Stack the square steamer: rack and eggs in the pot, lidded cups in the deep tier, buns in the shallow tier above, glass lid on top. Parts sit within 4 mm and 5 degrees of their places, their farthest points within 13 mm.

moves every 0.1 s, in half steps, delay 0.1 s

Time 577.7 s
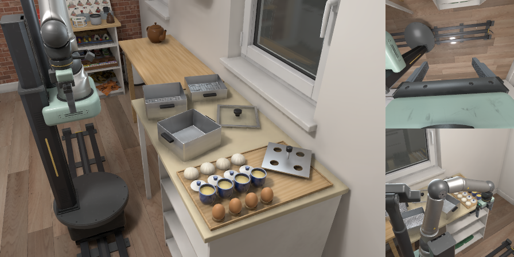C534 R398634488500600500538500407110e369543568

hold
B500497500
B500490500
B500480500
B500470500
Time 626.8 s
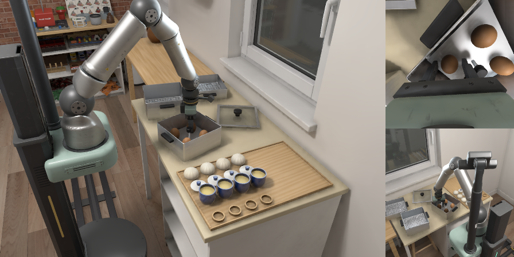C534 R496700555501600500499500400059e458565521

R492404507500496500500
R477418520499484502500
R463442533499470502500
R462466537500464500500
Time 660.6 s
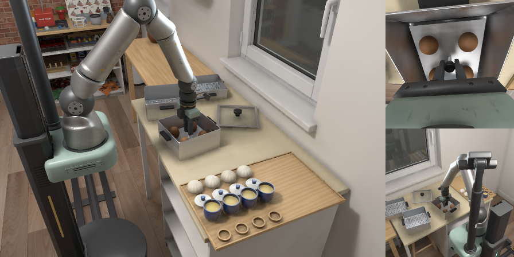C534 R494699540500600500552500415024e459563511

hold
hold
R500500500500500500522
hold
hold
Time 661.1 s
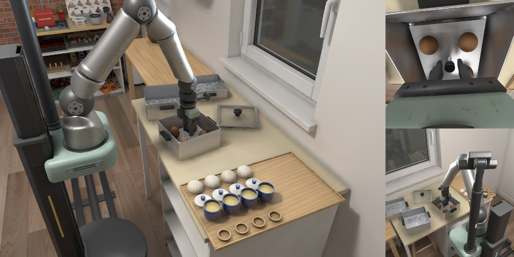C534 R494699540500600500553500415046e459563511

hold
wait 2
R500484500
R501458498
R505432489
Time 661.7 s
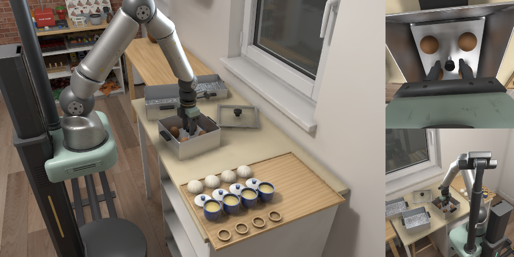C534 R494695540500600500552500415046e456560509

R513414475
R522418451501502498500
R534438428
R541464413501502498500
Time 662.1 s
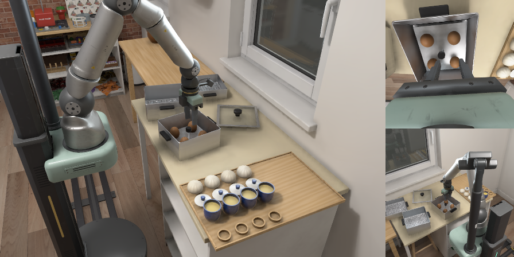C534 R497679532501600500552500414046e447553502

R546486407501504498500e500500451
R548500403502504496500
R546508402502502496500
R546510402502502496500
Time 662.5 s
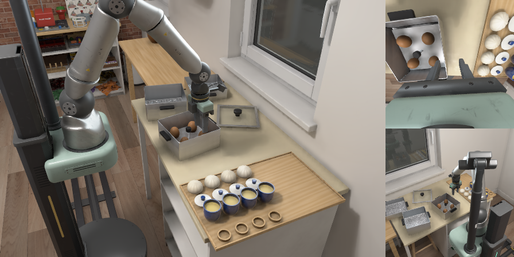C534 R509677509503600502550500413046e447553489

R548512403502504496500
R546512402
R545512402499502497500
R546512402500504496500
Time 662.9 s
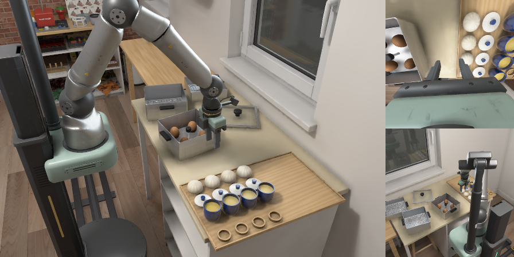C534 R518679490505600503548500412046e451557481

R548512403502504496500
R546512402502502496500
R546512404500502496500
R546510404500504496500
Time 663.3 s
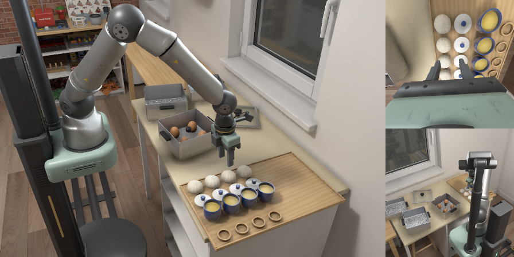C534 R530682465508600504546500411046e457565468

R548512403502504496500e520544443
R548512403502504496500e520548443
R546512402
R546512404500502496500
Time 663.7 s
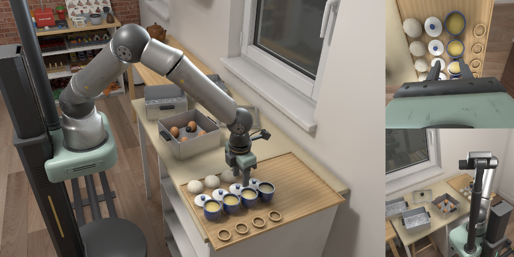C534 R541685444510599505544500410046e462576456

R546514402502504496500
R546516404502504496500
R546520407500504496500
R543530410
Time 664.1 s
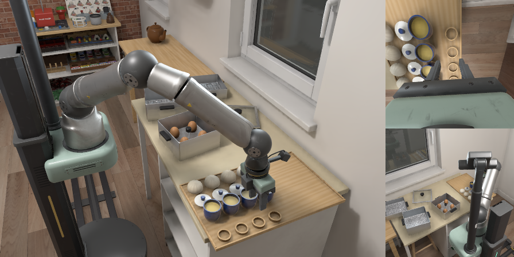C534 R551688422512599506541500409046e467591446

R538542419501502498500
R529548438501502498500
R518546464
R510534485
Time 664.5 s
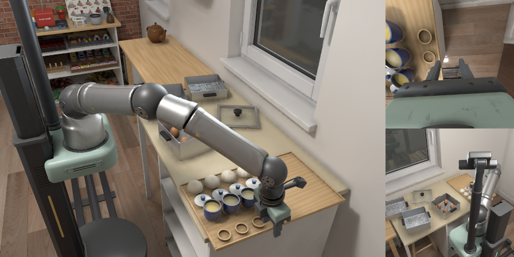C534 R558698409513599507540501409046e473610441

R504516496
hold
hold
hold
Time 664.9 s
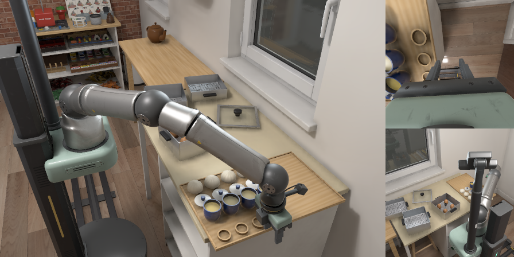C534 R558700408513599506540500409046e473612441

R500518500
R500536500
R499544502
R496540503
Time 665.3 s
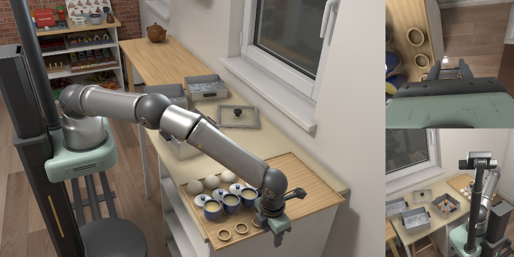C534 R558707408513599506540500409046e474615441

R495526506
R494512513
R494502517
R496500518
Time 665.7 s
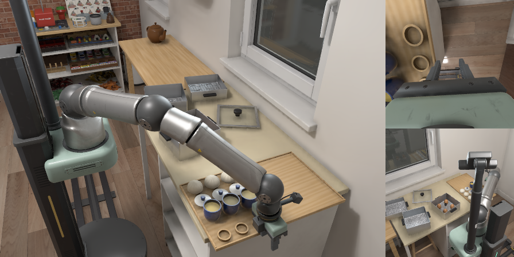C534 R557711410514599506540500408045e474614441

R496498522
R493500532
R494500539
R493500541
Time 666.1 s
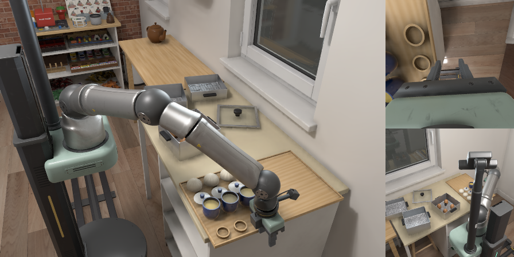C534 R556710414514599505540499408044e474610442

R493500541
R491500540
R491500540
R494500539
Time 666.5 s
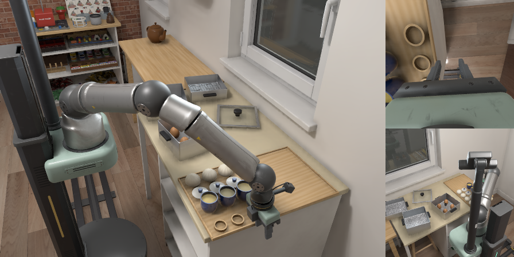C534 R554710421514599505540499408044e473605444

R495500533
R496500527
R500496513
R503492504
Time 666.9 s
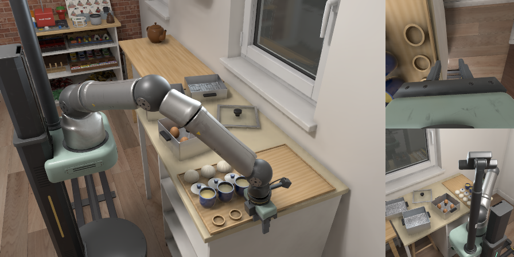C534 R553710425514599505540499408045e473603446

R504476500503500499500
R503464499
R501474498
hold
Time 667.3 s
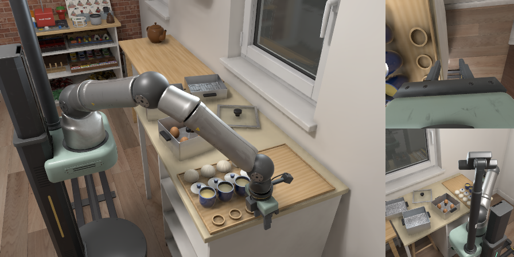C534 R554705425514599506540500408046e472601446

hold
hold
R496474503500500500485
R492444512e480458504
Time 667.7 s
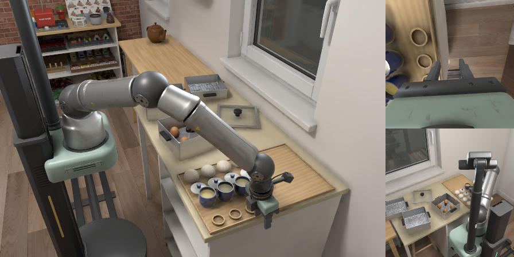C534 R554704425514599506540500408046e472600446

R479428532500496500500
R469428554499494502500
R458438571497490501500
R450454582499486502500
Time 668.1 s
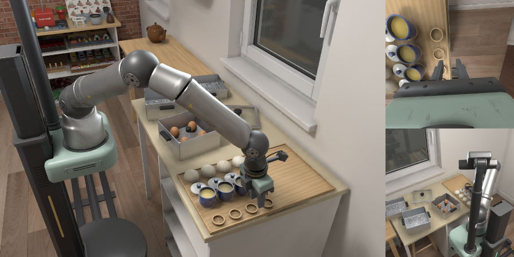C534 R547688435514599505544499410031e464582451

R445470587499482502500
R444480590499480502500
R443486592499478502500
R444492590497478501500
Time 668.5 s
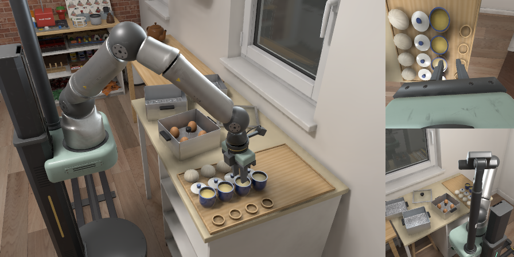C534 R534682455512599506557498418031e456568460

R444496590496480503500
R443498592498480504500
R443498592499478502500
R443498592499478502500
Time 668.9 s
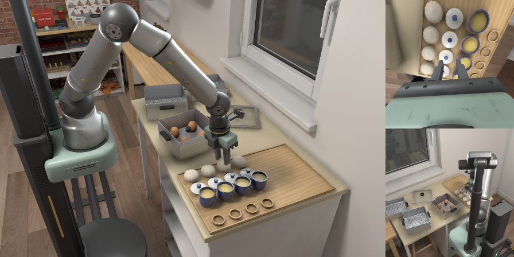C534 R521682475510599506570497428031e451560469

R443500592498478504500
R444500590498480504500
R444498590499480502500e479480537
R444498590497478501500e480482535
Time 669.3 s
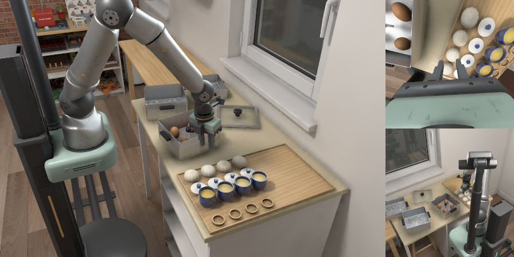C534 R509681496508600506580497441031e446555478

R442500589497478501500
R443500592499480502500
R443498592499480502500
R444498590499480502500
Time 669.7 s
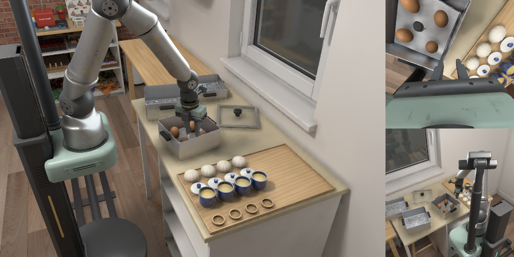C534 R496681516506600505589497455031e442551488

R443500592498478504500
R444500590496478503500
R444498590497480501500
R443498592499480502500
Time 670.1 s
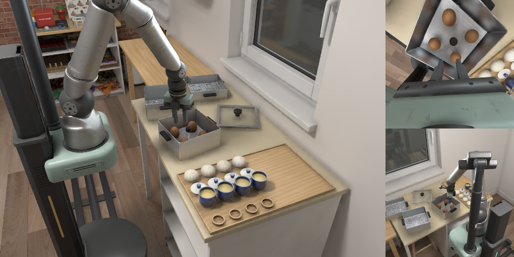C534 R483681536504600504595497470031e440550498

R444500590499478502500
R444500590499478502500
R441498591499480502500
R442498589497480501500
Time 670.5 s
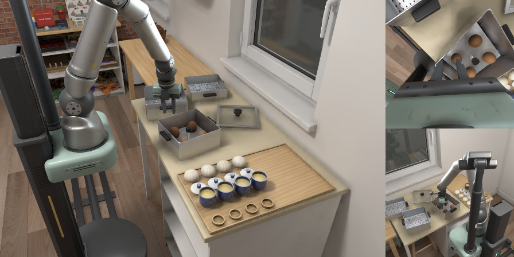C534 R470681557503600503599498486031e439550508

R444500590497478501500
R444500590499478502500
R444498590499480502500
R444498590499480502500e515520550
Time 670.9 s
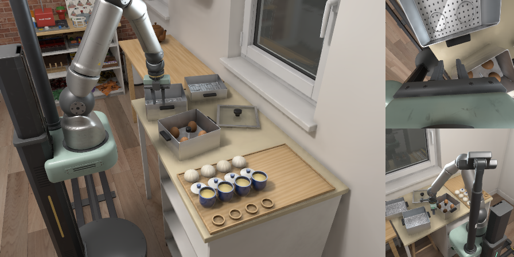C534 R457680577502600501600498502031e440553519

R443500592498480504500e516524553
R445500589497484501500e509526558
R445502587498488499500e502526559
R452506579500490500500
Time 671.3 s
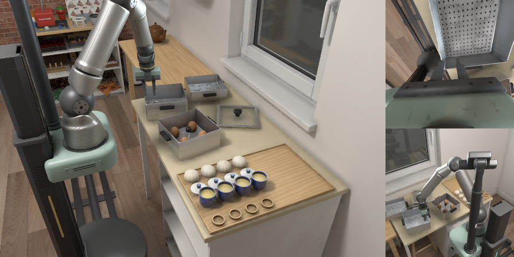C534 R444680597501600500599499515031e442558532

R463514560
R476520539
R488514519
R497504505
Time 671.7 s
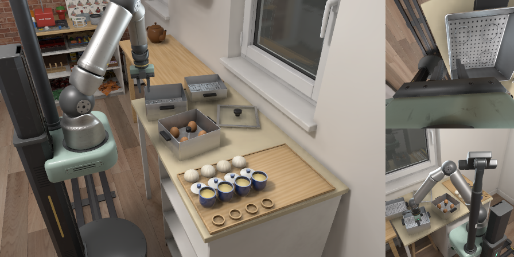C534 R438684606501600499598499517031e442563540

hold
R500500500
R500504500
R500520500
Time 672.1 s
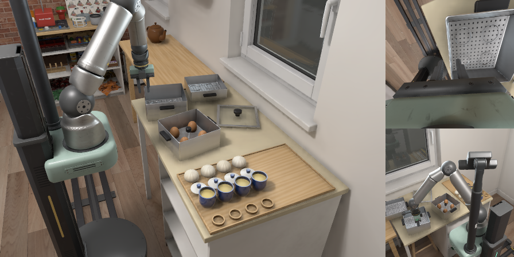C534 R438684606501600500599499517031e442563541

R501540498499498502500
R501554498
R498558499
R498550499
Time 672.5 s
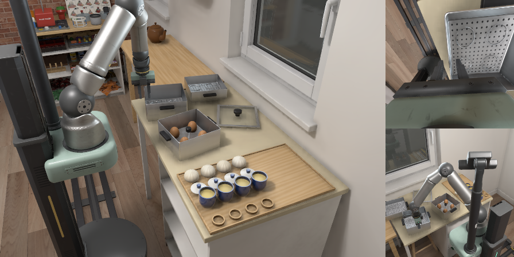C534 R438695606500600499598500518031e445569546

R501534498
R501518498
hold
R500500500502500501500
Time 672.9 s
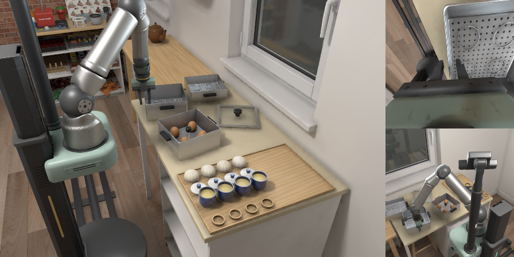C534 R438700606500600499598500518031e445571549

hold
hold
R501500503500500500470
hold
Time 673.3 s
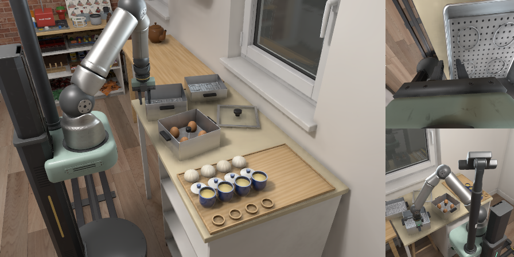C534 R438700606500600500598500518020e446571549

R500500500
hold
R500498500
R500484500
R500466500
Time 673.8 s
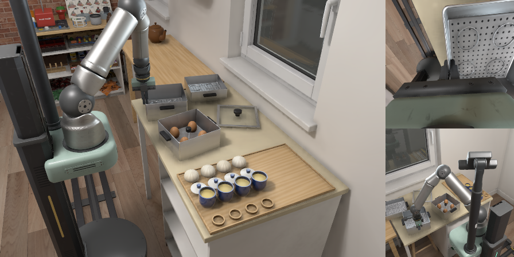C534 R438699606499600500598501518003e446571548

R504444497
R504424496500502496500
R509414491500512496500
R515414487502520496500
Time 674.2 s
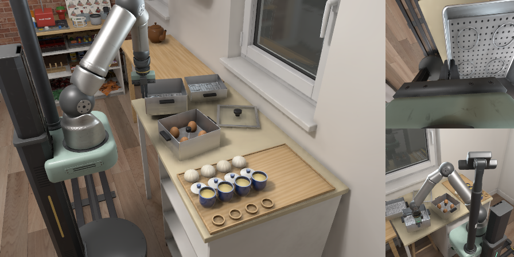C534 R439688605498600500599502517003e444565542

R518430482501522498500
R518450482499522497500
R516468486500518496500
R510476489500512496500
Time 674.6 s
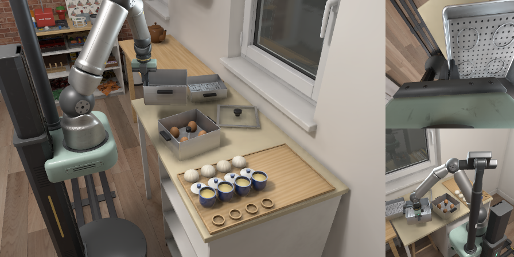C534 R442674602498600500600502500003e439557532

R507486495
R503494499501502498500
hold
R500498500500500496500
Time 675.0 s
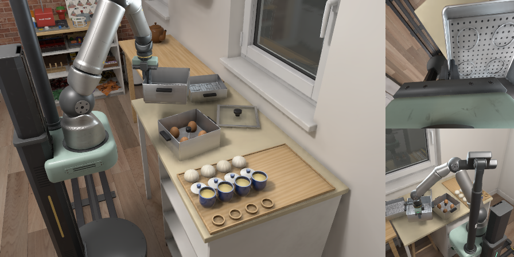C534 R443671600498600500600502494003e438555530

hold
hold
R509486491500502496500
R518478482500504496500
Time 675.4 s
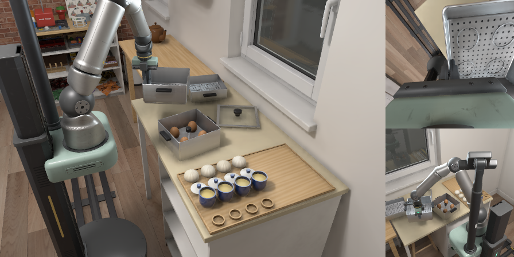C534 R443671600499600500600501494003e438555530

R529478470500514496500
R540486460498526495500
R543490454499532497500
R545494455499532497500
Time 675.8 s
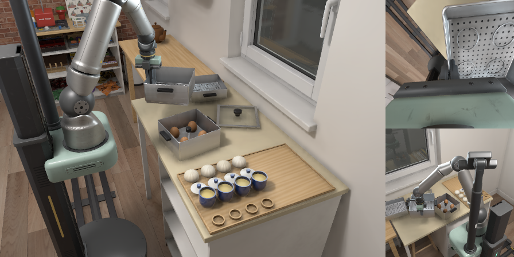C534 R451667593500600500598500480003e435552523

R546496452500534496500
R544496453500534496500
R544494453497532496500
R545496455497532496500
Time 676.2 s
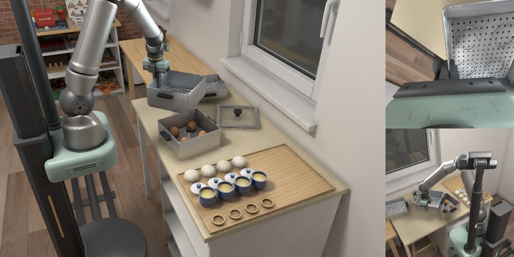C534 R460667583500600501589500455003e434550518

R545498455499534497500
R544498453499534497500
R544500453497534496500e507500481
R543504454496534496500e511502483
